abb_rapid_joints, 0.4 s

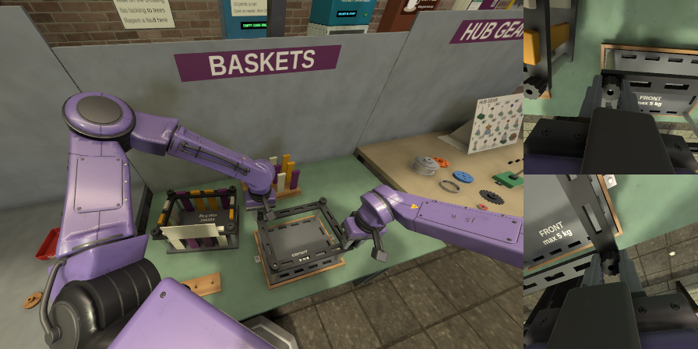R joints 119 30 52 108 89 74 -166, 462 -110 963, 0 0 -100, 50 -87 0, 25. L joints 133 41 36 122 -53 -67 113, 423 192 963, 0 0 -100, 58 -82 0, 25. Torso joints 792. Base. Camera 123 36 1510, 63 31 -71, 45 -90 0
T_ROB_R: MoveAbsJ [118.9,29.8,51.9,107.9,88.7,73.7,-165.9], vmax, fine, tool0;
T_ROB_R: g_MoveTo 24.8;
T_ROB_L: MoveAbsJ [133.1,41.1,36.1,121.5,-53.0,-66.8,113.1], vmax, fine, tool0;
T_ROB_L: g_MoveTo 24.7;
Set_torso [792.0];
Set_base [0.0,0.0,0.0];

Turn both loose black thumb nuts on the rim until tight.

T_ROB_R: MoveAbsJ [118.9,29.9,51.8,107.8,88.8,73.6,-125.4], vmax, fine, tool0;
T_ROB_R: g_MoveTo 0.0;
T_ROB_L: MoveAbsJ [128.0,45.7,42.2,121.6,-55.6,-73.0,80.5], vmax, fine, tool0;
T_ROB_L: g_MoveTo 0.0;
Set_base [-0.1,0.0,0.0];
